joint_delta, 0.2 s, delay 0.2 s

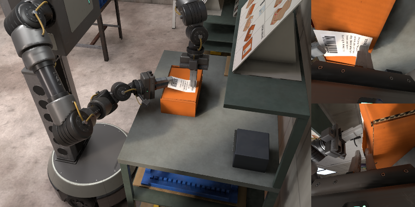R joints 39 35 -100 114 53 -24 -60, 503 -61 916, 82 57 -7, -5 -4 -100, 13. L joints 89 -6 -105 56 -65 13 66, 598 -51 912, 1 -24 -97, 100 2 0, 0. Torso joints 763. Base. Camera 734 -1055 1725, -21 71 -67, 97 25 -4

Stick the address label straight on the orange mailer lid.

R500555496569490477487501 L500502503508498496504500 B500500500
